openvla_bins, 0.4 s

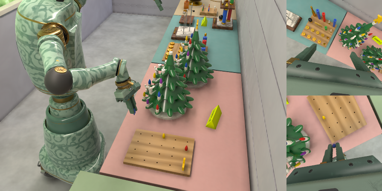R -45 64 1193, 28 86 43, -51 51 -69, 12. L 102 -535 1579, 50 70 50, 0 58 -81, 110. Base. Camera 901, -1 -81 -59

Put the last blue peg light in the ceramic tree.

137 66 164 128 151 143 14 128 128 128 128 128 128 255 128 128 128
